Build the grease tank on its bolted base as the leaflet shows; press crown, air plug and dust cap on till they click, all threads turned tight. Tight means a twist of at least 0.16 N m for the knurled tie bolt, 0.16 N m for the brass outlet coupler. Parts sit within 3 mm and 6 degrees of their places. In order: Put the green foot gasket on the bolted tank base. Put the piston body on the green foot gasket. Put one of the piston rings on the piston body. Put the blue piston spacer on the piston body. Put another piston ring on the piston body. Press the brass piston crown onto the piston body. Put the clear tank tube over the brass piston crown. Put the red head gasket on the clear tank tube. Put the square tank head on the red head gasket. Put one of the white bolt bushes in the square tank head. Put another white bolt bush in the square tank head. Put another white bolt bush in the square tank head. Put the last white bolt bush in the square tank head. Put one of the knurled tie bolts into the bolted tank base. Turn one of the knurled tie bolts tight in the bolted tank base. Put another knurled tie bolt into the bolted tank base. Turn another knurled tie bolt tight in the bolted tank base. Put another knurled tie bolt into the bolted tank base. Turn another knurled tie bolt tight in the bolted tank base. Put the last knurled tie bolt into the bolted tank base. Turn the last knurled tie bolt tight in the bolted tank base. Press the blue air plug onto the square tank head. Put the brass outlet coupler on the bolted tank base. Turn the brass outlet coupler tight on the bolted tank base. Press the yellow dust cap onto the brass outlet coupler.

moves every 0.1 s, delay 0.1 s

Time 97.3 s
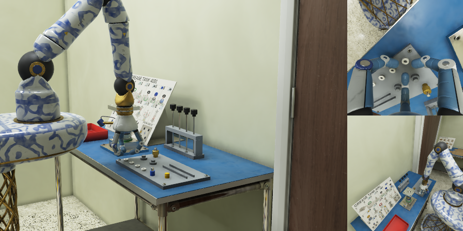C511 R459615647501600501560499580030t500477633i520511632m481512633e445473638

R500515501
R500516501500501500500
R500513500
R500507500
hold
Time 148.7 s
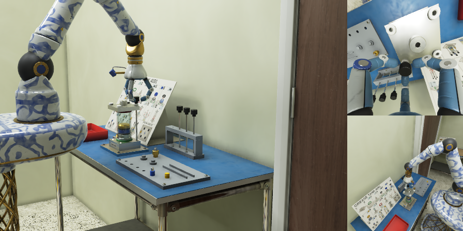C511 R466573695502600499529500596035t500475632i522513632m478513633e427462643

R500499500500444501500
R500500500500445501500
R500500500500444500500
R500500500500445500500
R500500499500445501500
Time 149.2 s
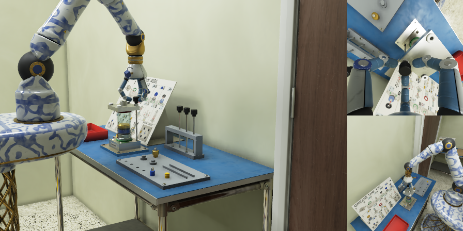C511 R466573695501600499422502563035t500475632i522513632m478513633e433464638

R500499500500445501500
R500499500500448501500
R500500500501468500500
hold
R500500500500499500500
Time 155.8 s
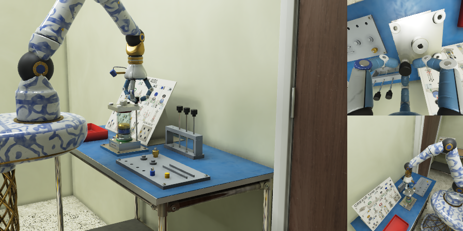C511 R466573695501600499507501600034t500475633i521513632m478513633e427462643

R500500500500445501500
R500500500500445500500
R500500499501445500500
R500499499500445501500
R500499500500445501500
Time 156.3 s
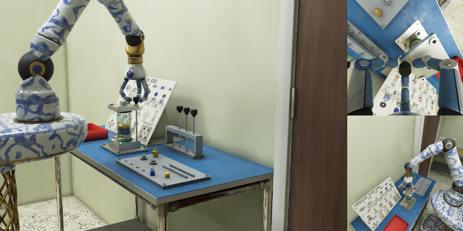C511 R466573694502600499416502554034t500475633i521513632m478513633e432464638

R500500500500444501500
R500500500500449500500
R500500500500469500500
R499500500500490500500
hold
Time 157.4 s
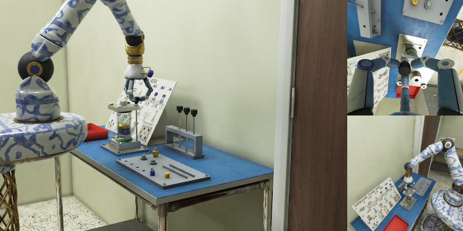C511 R465573695502600499403501475026t500479633i518511632m481510633e438466633

R500500500500504500500i496498500m505498500
R500500500500511500500i496497500m500500499
R501500499500522500500t500504498i496497497m505497496
R501500500500537500500t500512494i487493490m514492489
R500500501500549499500t500518489i479489481m522486481
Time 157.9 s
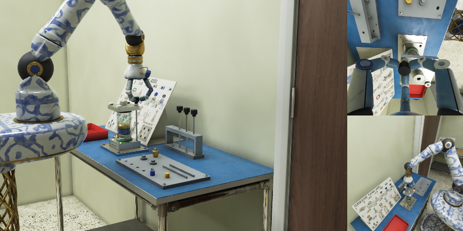C511 R465573694501600499400501495022t500479632i515508633m484510633e437465634

R500500500500555499500t500517489i478489480m523485479
R501500500500556500500
R501500500500556500500
R501500500500556499500
R501500500500556499500
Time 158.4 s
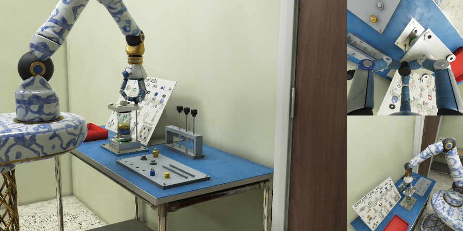C511 R465573695501600499443501582019t500482631i514508631m485510632e431463639

R501500500500557500500
R501500499500557500500e494499506
R501500499499556500500
R501500499499556500500
R501500499500556499500
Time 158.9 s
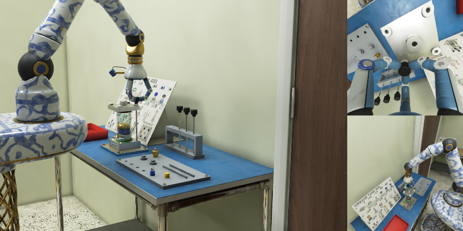C511 R465573695501600499547500588019t500482631i514508631m485510632e426462644

R500500498500556499500
R500500498500555499500
R500500498500556499500
R500500498500556499500m524486478
R499500498500556500500
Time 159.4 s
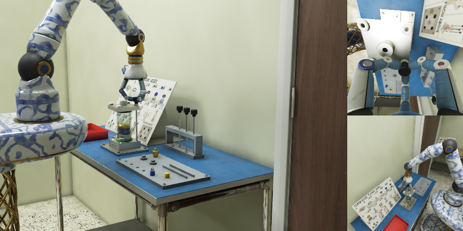C511 R466573695501600499600499500019t500482631i514508631m485510632e421462648

R499500499500556500500
R499500499499556499500
R499500499499556499500
R499500499500555499500
R499500499500556499500
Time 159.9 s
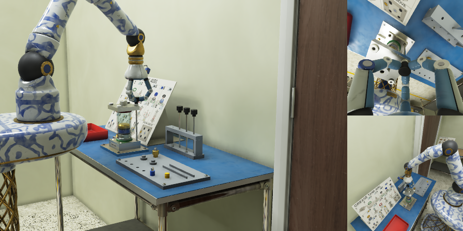C511 R466573695501600499547499412019t500482631i514508631m485510632e417462653

R499500500499556499500
R499500500499552499500
R499500501500531499500
R499500501500510500500
hold
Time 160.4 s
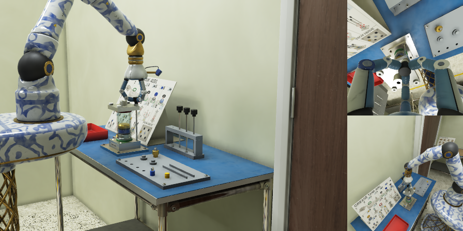C511 R466573695501600499458500409019t500482631i514508632m485510632e412463657

hold
Rt500508495i488493491m514492490
Rt500499500i499500500m501500500
R499500501500498500500i501500500m499500500
R499501501500495500500t500498500i501501500m498501500
R499501500500485500500t500498500i501501500m498501500
R500501500500474500500t500497500i502501500m498501500
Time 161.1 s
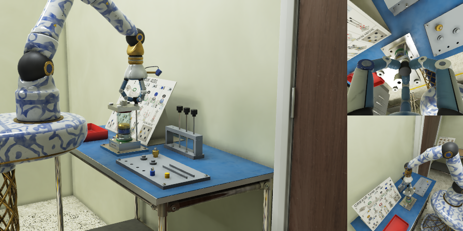C511 R466573695501600499459500409022t500481631i516509632m484511632e412463657

R500500500500461500500t500495500i506503500m496502500
R500500500499451501500t500496501i507503500m496501500
R500500499499446501500i505503500
R500500500500446501500i501501500
R500499500501445501500
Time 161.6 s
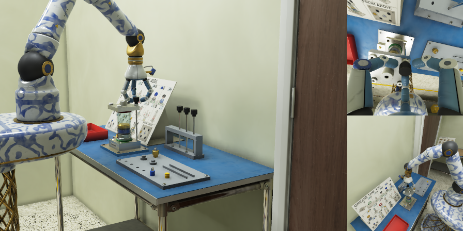C511 R466574695501600498535498406034t500475632i522512632m479513633e416462654

R500499500500446501500
R500500499500446501500
R500500500500446501500
R500499500500446501500
R500499500500446501500
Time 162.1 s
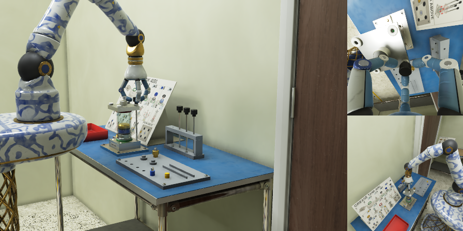C511 R466574695501600499599498485034t500475632i522513632m479513633e420462649

R500500500500446501500
R500500499500446501500
R500500499500446501500
R500500500500445501500
R500499500500446501500
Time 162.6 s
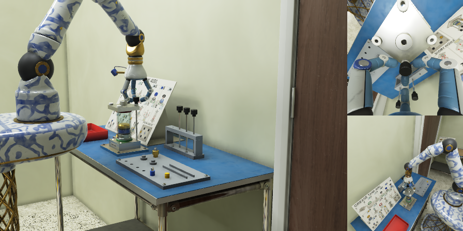C511 R466574694501600499562500579034t500475632i522513632m479513633e425462645

R500499500500446501500
R500500500500446501500e512503489
R500500500501445501500
R500500500501446501500
R500499500500447500500
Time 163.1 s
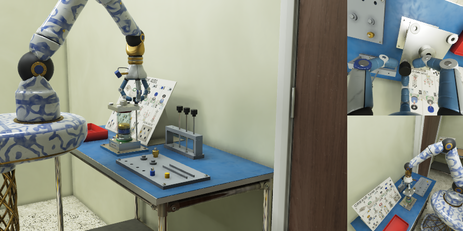C511 R466574695501600499461501592034t500475632i522513632m479513633e431463640

R500499500500446500500
R500500499500449501500
R500500499500470500500
R500500500500490500500
hold
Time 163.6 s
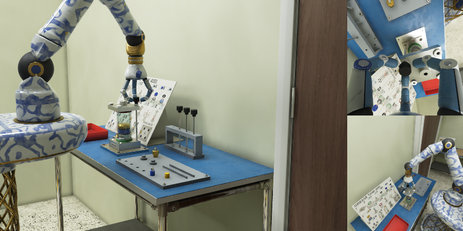C511 R466574694501600499404502528034t500475632i522513632m479513633e435465635

hold
R500500500500501500500t500503500i498499500m502498500
Rt500506500i496498500m504497500
R500500500500501500500t500505500
Rt500504500i496498500m505498500
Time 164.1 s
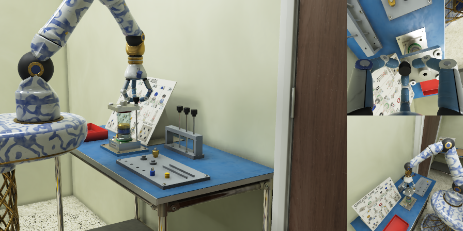C511 R466574695501600499404501527030t500478632i520512632m480511633e435465636

R500499500500502500500t500503500i496498500m505498500
R500499500500504500500t500498500i496498500m501500500
R500500499500511500500i496498501
R500500499500522500500t500503497i496497497m506496496
R500500500500536499500t500512494i487492490m516490489
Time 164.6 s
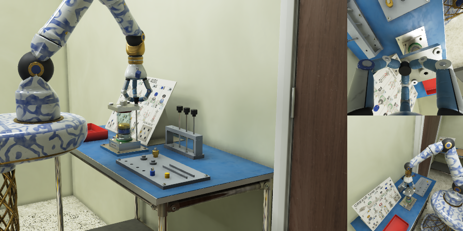C511 R466574694501600499407501536023t500479633i516509633m483510633e435465636

R500500501500548499500t500518489i480489481m523486480
R500500500500554500500t500517488i478489480m524485478
R501500500500555500500t500517489
R501500500500555499500i479488481
R501500500500554499500
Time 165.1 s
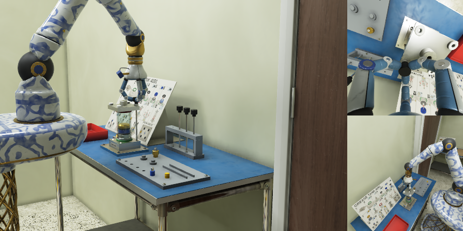C511 R465574695501600499470501595019t500483631i514508631m484510632e430463640

R501500500500554500500
R501500499500555500500
R501500499500555499500
R501500499500554499500
R501500499500555500500
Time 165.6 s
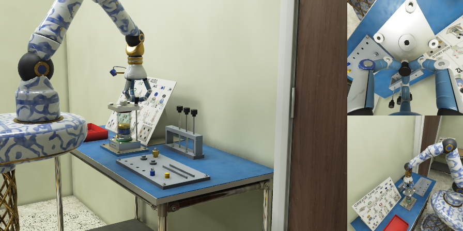C511 R465574695502600499568500573019t500483631i514508631m485510633e424462645

R501500499500555500500
R501500498500555499500
R500500498500554499500
R500500498500554499500
R500500498499555499500
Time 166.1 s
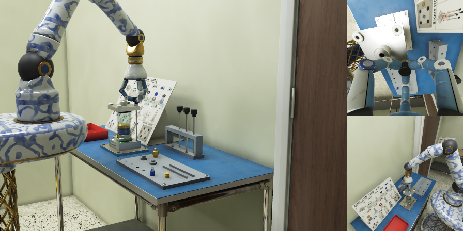C511 R466574695501600499597499476019t500483631i514508632m485510633e420462649

R500500498499555499500
R500500498500555499500
R499500499500554499500
R500500499500551499500
R500500499500532500500i476490480
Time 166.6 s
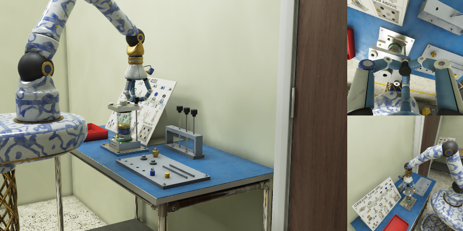C511 R466573695501600499527499404019t500483631i516507632m486511633e415462654

R500500499499511500500
hold
R501500500500500500500t500517488i473493480m520481478
hold
hold
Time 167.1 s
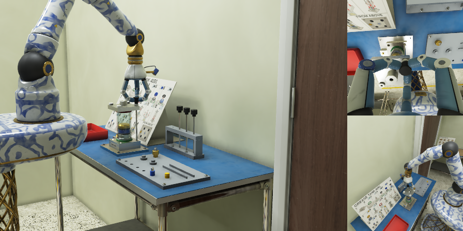C511 R465573695501600499499499400020t500483632i518505632m488513633e414463655

R501500499500501500500t500513491i480492485m516484484
Rt500505497i492498496m506494495
Rt500499500i500500501m499500500
R500499500500500500500t500499500i501501500m499501500
R500491500t500498500i502502500m498501500
R502484500500497500500t500498500i502502500m498501500
R510484499500481501500t500494500i505504500m493502499
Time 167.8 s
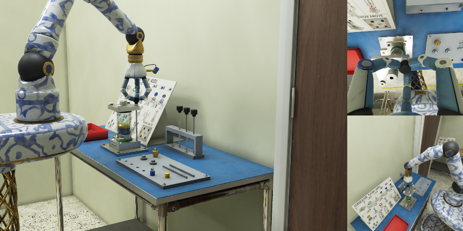C511 R466571695502600499500499400024t500480632i519506632m486514633e414462654

R520489499500463501500t500494500i504505500m492501499
R527496500500454501500i503505500m493500499
R529501500500452501500i501504500m496499500
R529504499500452500500m498498500
R530505499500451500500
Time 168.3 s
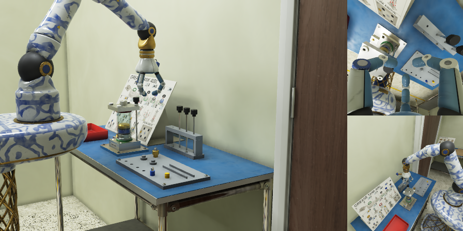C511 R478567694501600498568498427036t500474632i523512632m478514632e421464653

R530506499501451501500
R529506499501452501500
R529506499500451500500
R529506500501452500500
R529506499501452500500e527516491
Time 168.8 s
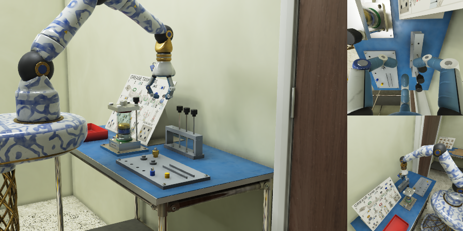C511 R495571694501600498599499513037t500474632i523513632m477513632e435471652

R529505499501453500500
R526505499500457500500
R521505499500465500500
R512502499501479500500
R504500500
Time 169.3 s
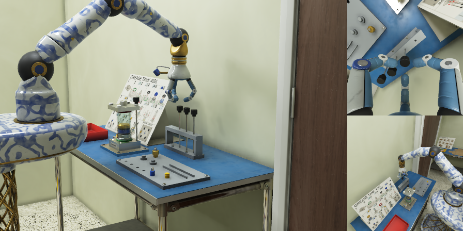C511 R509574693501600498562501579037t500474632i523513632m477513632e448481648

hold
hold
R500505499
R499510498
R499512499
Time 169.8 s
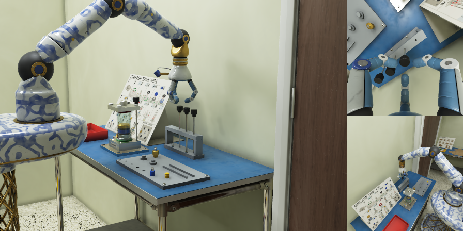C511 R509575693501600499560500580037t500474632i523513632m477513632e449481648

R500512500
R500512500
R500509500
R500504500
hold
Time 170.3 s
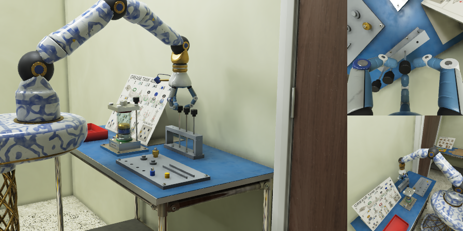C511 R509581693501600499560500580037t500474632i523513632m477513632e451484649

hold
R500500500t500503500i497499500m502499500
Rt500505500i496498500m504498500
Ri496498500
Rt500503500i496498500m504498500
Rt500502501i496498500m504498500
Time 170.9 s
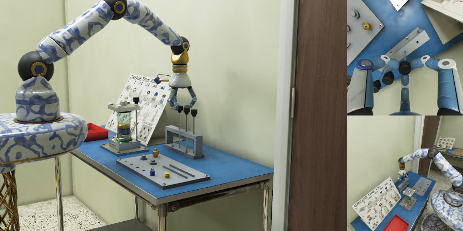C511 R509581693501600499560500580029t500478632i519511632m480511632e451484649

Rt500502500i496498500m504498500
Rt500503500i496498500m504498500
Rt500504500i496498500m504498500
Rt500502498i495497497m504497497
Rt500509494i486492490m513492490
Rt500515488i479488480m521488481
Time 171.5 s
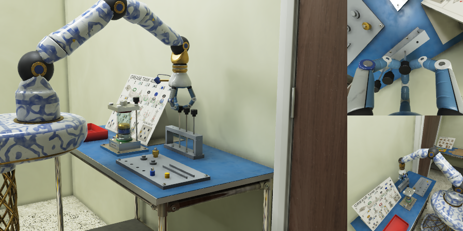C511 R509581693501600499560500580021t500481633i515509633m484509633e451484649

Rt500517488i478487479m522487480
R500498500
R500490500t500516489i477488480m521487481
R500480500500497500500
R500469499500486500500
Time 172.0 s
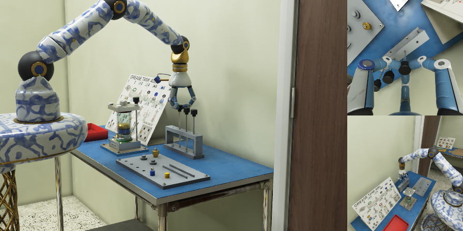C511 R509579693501600499560500580019t500482631i515508632m486509631e450483648

R500462500500475500500
R500458500500470500500
R499458500500468500500
R492459503500466500500
R483459507500464500500
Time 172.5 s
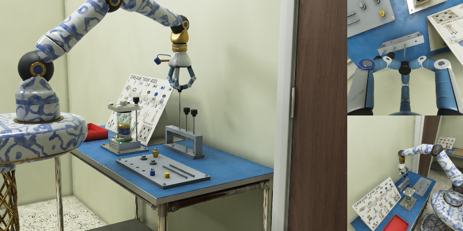C511 R509559693502600499519500598019t500482631i515508632m486509631e447477643

R471465511499463501500
R463472514499462501500
R458477516500461501500
R454480516500461501500
R454482513500461500500
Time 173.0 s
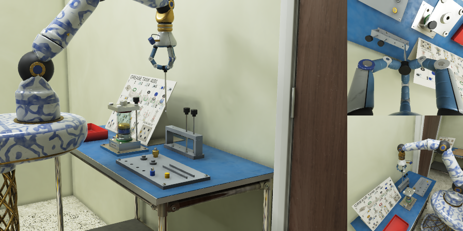C511 R492541700502600499449501586019t500482631i515508632m486509631e438468640

R453482509500461500500
R452481504500461501500i476489480m520486482
R453481501499461501500
R453481497499461501500
R453482494500462501500
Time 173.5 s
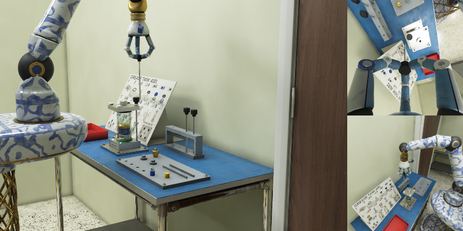C511 R466531704503600500404503527019t500482632i515508632m486509631e424459635

R454485492500463501500
R456489492499465501500
R468497494499473502500
R480505496500481502500
R491505498500490501500
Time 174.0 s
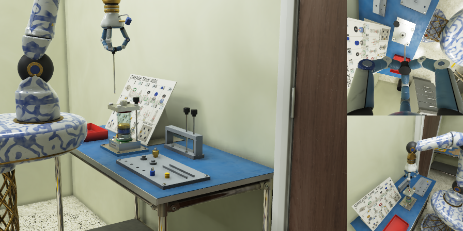C511 R442525700502600499408502461019t500482632i515508632m485509631e407452628

hold
hold
hold
R501508500
R501516500
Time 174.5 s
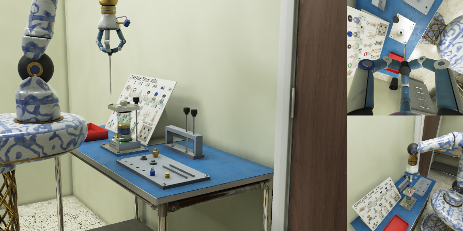C511 R440526700502600499412501453019t500482632i515508632m485509631e406452627

R501516500
R501513500
R500510500
R500508500
R500505500i476490479
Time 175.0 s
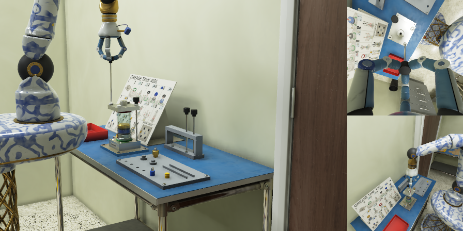C511 R440534700501600499412501453019t500482632i515508632m485509631e408452628

hold
hold
hold
hold
R500507499
R500516499
